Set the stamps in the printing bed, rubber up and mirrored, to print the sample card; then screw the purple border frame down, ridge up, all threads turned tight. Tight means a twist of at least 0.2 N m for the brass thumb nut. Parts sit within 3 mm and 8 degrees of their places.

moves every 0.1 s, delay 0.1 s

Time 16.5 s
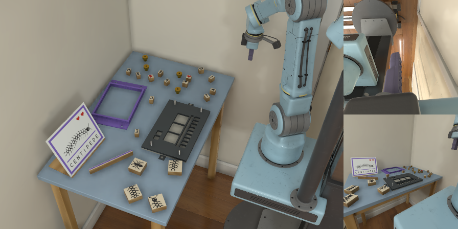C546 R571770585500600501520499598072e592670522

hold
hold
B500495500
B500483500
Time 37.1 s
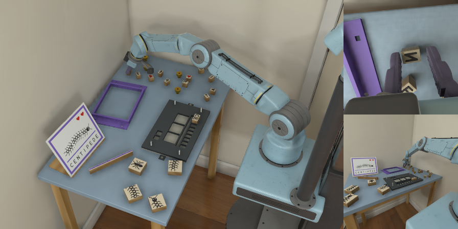C546 R443830635458590511525500597031e528764583

hold
hold
hold
R500498500
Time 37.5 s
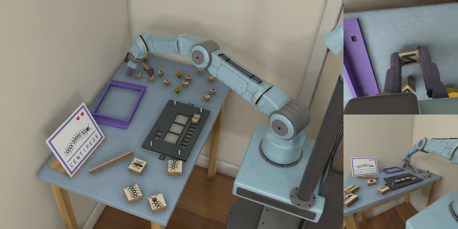C546 R444831636458590511526500597023e528764584

R500487500
R501475498500499500500
R510471489501495499500
R520476479501490497500
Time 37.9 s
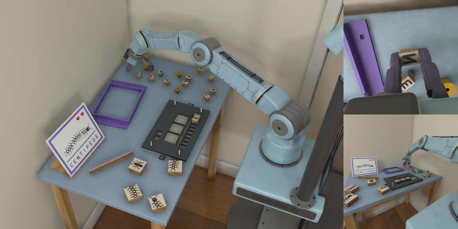C546 R444824635458590511524500597023e529760583

R527481472500486496500
R531491466500483496500
R534498462500482496500
R539500457500479496500
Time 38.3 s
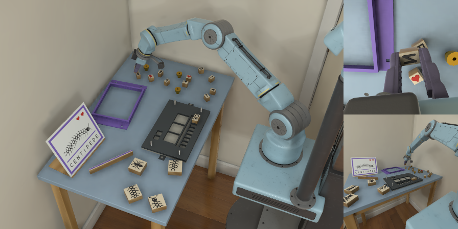C546 R456818622461592503503498600023e538740582

R543500452499476495500e533467502
R545500450499475496500
R546500449499475497500
R546500449498475498500
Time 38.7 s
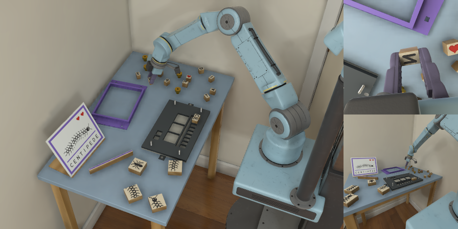C546 R474818602468594491469498595023e552725582

R546500450497474499500
R545500450497475500500
R545500450497475501500
R546499449496475502500
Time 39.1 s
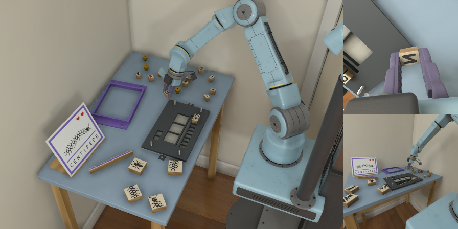C546 R494818580474594478436500577023e565715582

R546499450496475502500
R544500451496476503500
R540502454495477504500
R530508467496483503500
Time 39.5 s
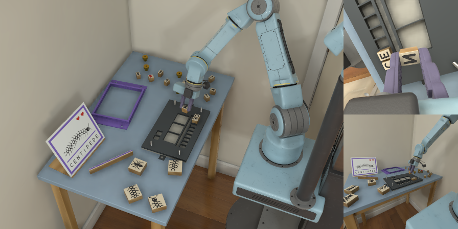C546 R513818558481592466413500549023e577711582

R516514483498491501500
R506513492
hold
R500501500500500501500
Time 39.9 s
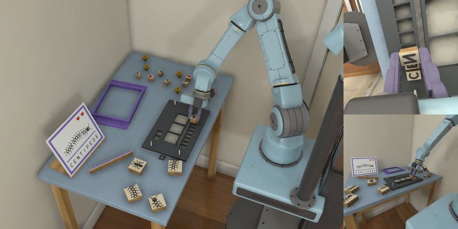C546 R520822551484591461407500538023e578713585

hold
hold
R500506500
R500513500
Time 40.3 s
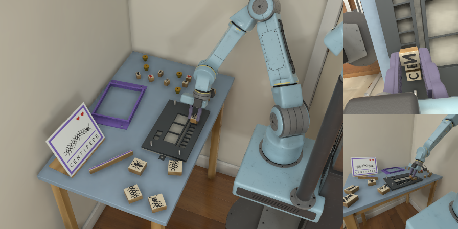C546 R520823551483591461407499538023e578713585

R500514500
R501511500
R500509500
R500508500
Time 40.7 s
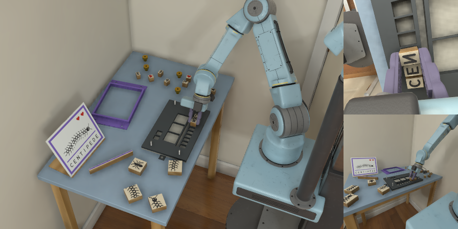C546 R520828551483590461408499538023e575716587

R500505500
hold
hold
R500500500500500500510
R500500500500500500505
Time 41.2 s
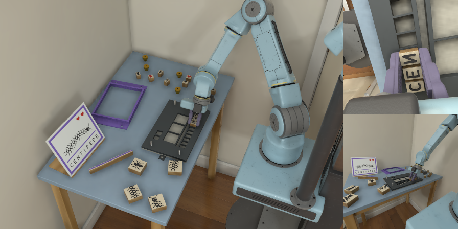C546 R520830551483591461408499538023e574718588

hold
hold
R500498500
R501488500
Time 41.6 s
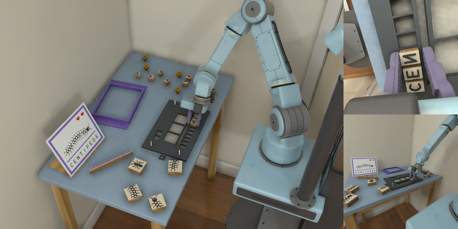C546 R520830551483590461408499538028e574718588

R502479503501502499505
R508478520504510494500
R514484539508518488500
R520492553512526486500
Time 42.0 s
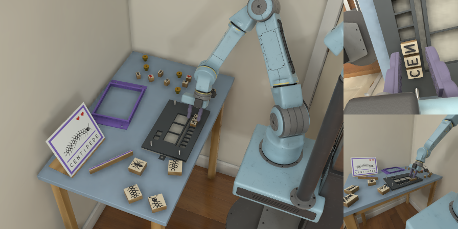C546 R521823555484592464410501544033e578712584

R522499559514530486500
R522502560515530487500
R520503555515527489500
R515507541512520493500
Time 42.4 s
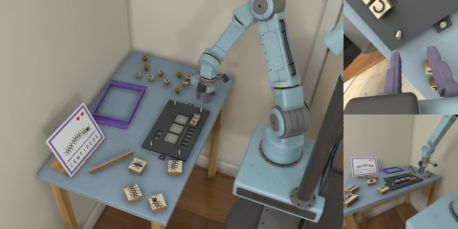C546 R531821579493599487436506577033e577703573

R509510525508513496500
R504508512504506498500
hold
hold
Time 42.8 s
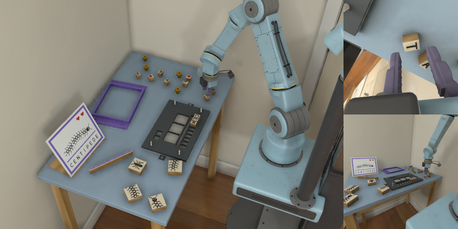C546 R535824591499600500455500589033e571703570

R500500500
R500501500
R500508501
R499515501
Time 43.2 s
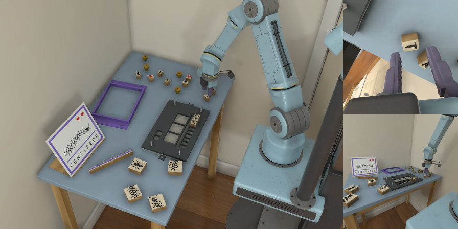C546 R535825591499600500455499589033e571703570

R498517501
R499514501500500500467
R500509501
hold
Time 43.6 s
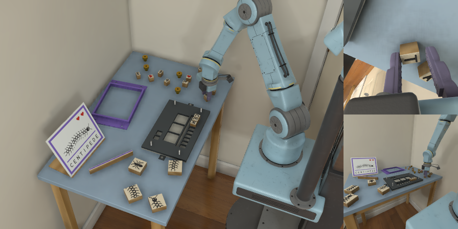C546 R535831592499600500454500589028e567707574

R500500500
hold
hold
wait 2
R500498500
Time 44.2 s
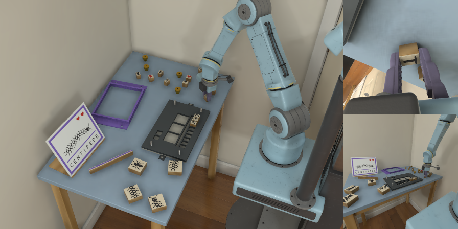C546 R535832592499600500454500589023e566708574

R500488500
R499477498500499500500
R495471486500494500500
R489471472500487500500
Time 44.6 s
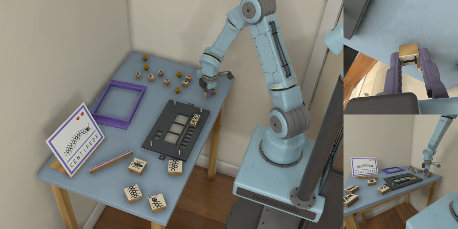C546 R534825591499600500453499588023e569704571

R484481458500481499500
R481493448500477499500
R479500444500474500500
R479500443500474500500
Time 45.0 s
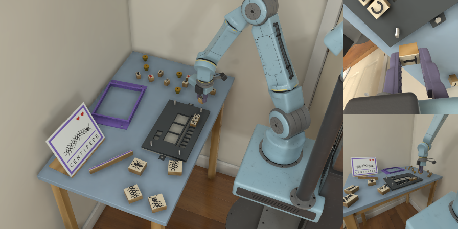C546 R527818571500600501429499570023e568698561

R480501448500476500500
R482503452499478500500
R488508467499485500500
R494513482500492500500
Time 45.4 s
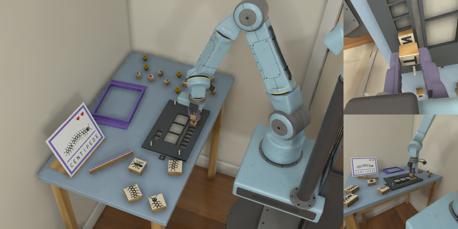C546 R519819550499600500409499542023e560697552

R498510494
hold
hold
hold
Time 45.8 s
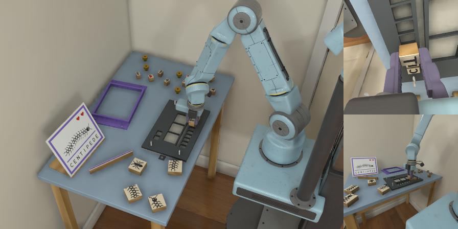C546 R518823547500600501408499538023e555699550

R499507499
R499514499
R500515499
R501511500
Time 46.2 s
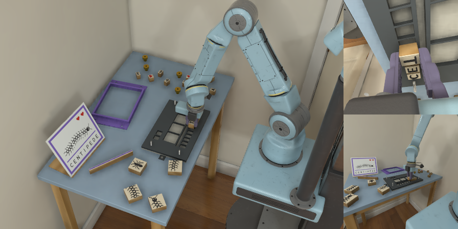C546 R518826547500600500408499538023e552700550

R500509500
R499508500
R500505500
hold
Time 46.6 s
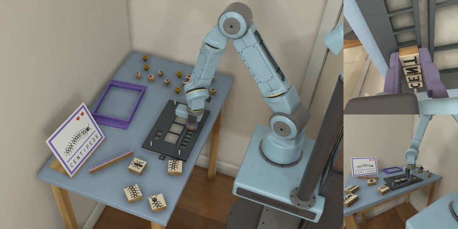C546 R518830547500600500408499538023e548703550

hold
R500501500500500500510
R500501500500500500505
hold
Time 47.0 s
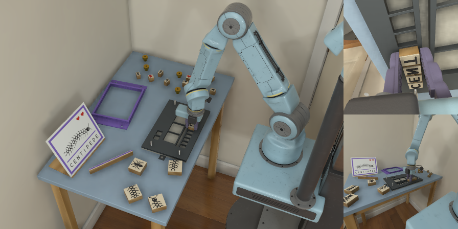C546 R518830547499600500408499538029e547703550

hold
R500493500
R501482500
R504477510500507500505
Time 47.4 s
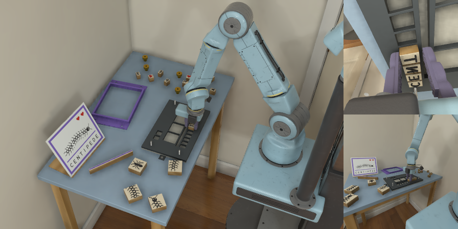C546 R518828547499600501408499538028e548703550

R507480527499520500500
R510487543499531500500
R514495553500539500500
R515499558500543500500
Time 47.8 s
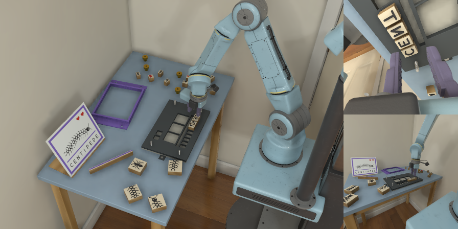C546 R522821560499600500425499567033e560698554

R516501560500544500500
R516501560500544500500
R516501560500544500500
R515501560500544500500
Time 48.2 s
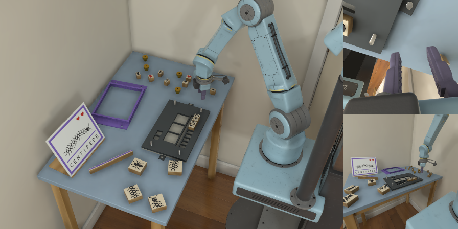C546 R528821586499600500483500598033e565700563

R515501559500543499500
R515502559500542499500
R514502554501538500500
R512504545501532500500
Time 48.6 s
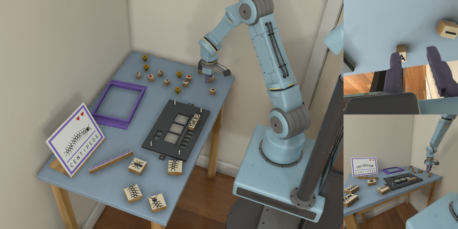C546 R535822611499600499545501589033e568706572

R508508530500522500500e500513516
R503509515500511500500e500510511
R501505505501504500500
R500501501
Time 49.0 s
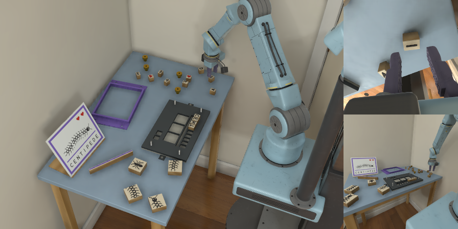C546 R538825623499600500568501573033e568711579

R500499500500500500500
R500500500
hold
hold
R500508501500503500500
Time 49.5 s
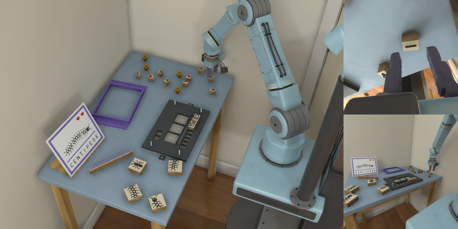C546 R538824623499600500568501573033e568711579

R500515502500505500500
R500517502500504500500
R501514502500501500467
R501509501
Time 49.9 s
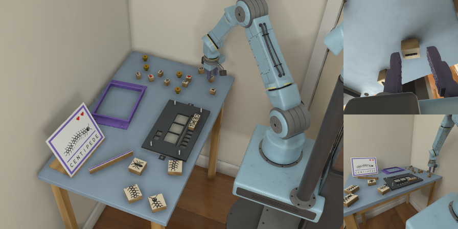C546 R538829624499600500572501569033e566714581

hold
hold
hold
hold
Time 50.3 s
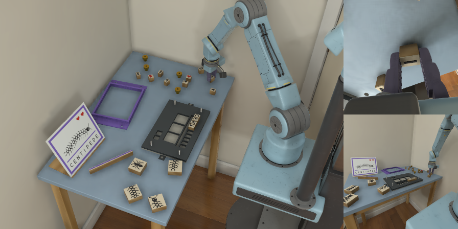C546 R538832624499600500572501570023e566716583

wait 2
R500498500
R500486500
R499474497500502500500
R494469482500508500500
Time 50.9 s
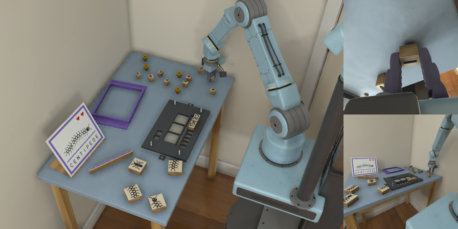C546 R538829624499600500572501570023e566714581

R487472463500515499500
R481483449500521499500
R479495442500525500500
R479500438500526500500
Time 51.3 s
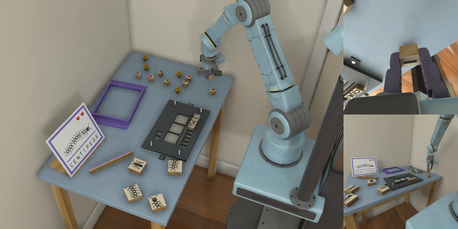C546 R533818610499600500585500553023e563704568

R479499438500526500500
R478499438500526500500
R478500437500526500500
R478500437499526500500
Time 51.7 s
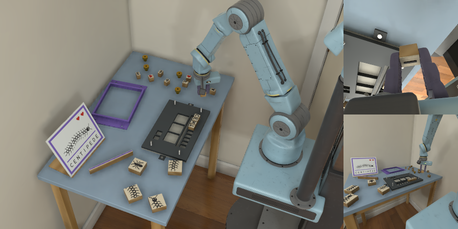C546 R524818583499600501599501516023e554699550

R478500438499526500500
R479501441500525500500
R481502446500523500500
R487508461500516500500
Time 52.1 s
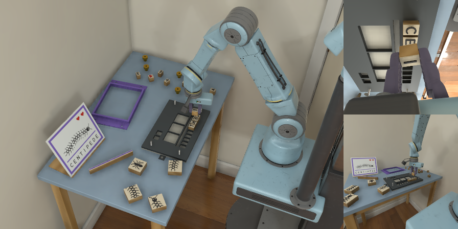C546 R515818556499600500598501478023e547697530

R493513480500509500500
R497510492
hold
R500500500
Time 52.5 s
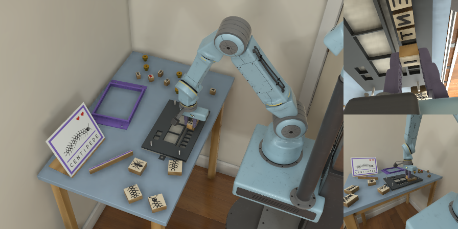C546 R511822544499600500592501462023e542699522

hold
R500501500
R500508500
R500514499
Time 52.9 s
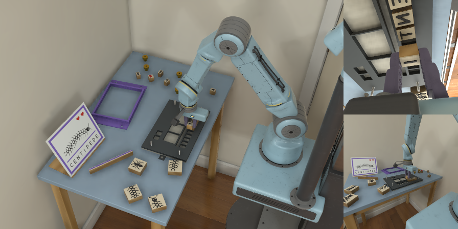C546 R511823544499600500593501462023e542699523

R500514499499500500500
R501512499
R500510500
R500509500
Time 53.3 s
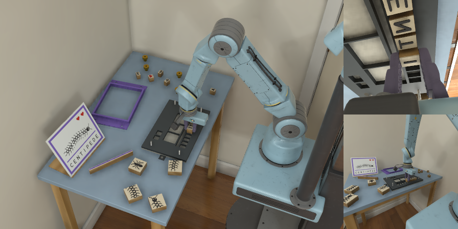C546 R511829544499600500593501462023e538703525

hold
R500501500
hold
hold
R500500500500500500510
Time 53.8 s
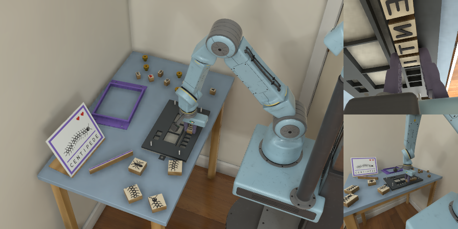C546 R511831544499600499593500462023e537704527

R500500500500500500505
hold
hold
R500494500
